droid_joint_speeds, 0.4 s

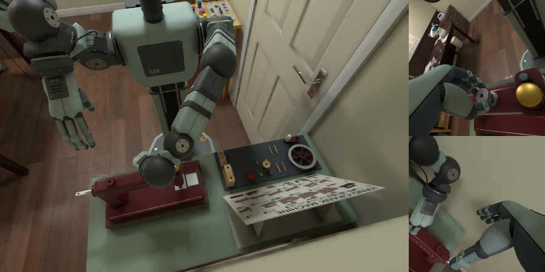R joints 161 38 65 111 78 -24 -20, 438 -187 478, 0 0 -100, 100 0 0, 81, tips 13 -10 103, 18 89 104, 3 90 105, -11 90 102. L joints 113 -12 41 53 -8 -81 -106, 466 -103 249, -1 -1 -100, 84 54 -1, 17, tips 13 -24 104, 21 -55 105, 4 -53 105, -9 -36 47. Torso joints 782. Base. Camera 750 -7 849, -52 13 -85, 24 97 0

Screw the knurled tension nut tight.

[0.00, 0.00, 0.00, 0.00, 0.00, 0.00, 0.00, 0.00, 0.000, 0.000, 0.000, 0.000, 0.000, 0.000, 0.000, 0.000, 0.000, 0.000, 0.000, 0.000, 0.00, 0.00, 0.00, -0.01, 0.00, -0.01, 0.00, 0.76, -0.007, 0.038, 0.011, 0.004, -0.024, 0.007, -0.002, -0.023, 0.008, 0.000, 0.000, 0.000, 0.000, 0.000, 0.000, 0.000]
